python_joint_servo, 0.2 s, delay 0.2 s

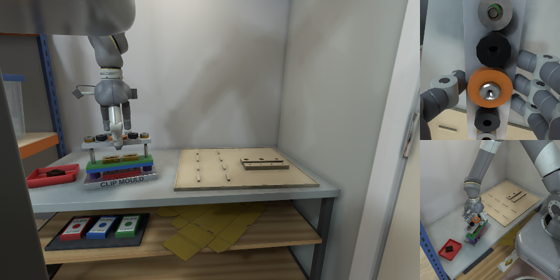R joints 18 50 25 116 -56 29 24, 531 39 136, 1 1 -100, 97 24 1, 49, tips 0 -37 175, 30 35 177, 0 35 178, -30 35 178. Torso joints 996. Camera -124 -149 292, 96 -14 -25, -15 -99 1
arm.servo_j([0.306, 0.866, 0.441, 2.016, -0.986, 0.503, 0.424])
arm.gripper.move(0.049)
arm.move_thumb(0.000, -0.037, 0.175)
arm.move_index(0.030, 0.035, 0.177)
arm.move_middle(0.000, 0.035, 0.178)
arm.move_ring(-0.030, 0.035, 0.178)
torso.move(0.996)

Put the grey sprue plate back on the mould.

arm.servo_j([0.293, 0.882, 0.424, 2.011, -0.994, 0.485, 0.441])
arm.gripper.move(0.035)
arm.move_thumb(0.000, -0.008, 0.165)
arm.move_index(0.030, 0.020, 0.174)
arm.move_middle(0.000, 0.020, 0.174)
arm.move_ring(-0.030, 0.019, 0.174)
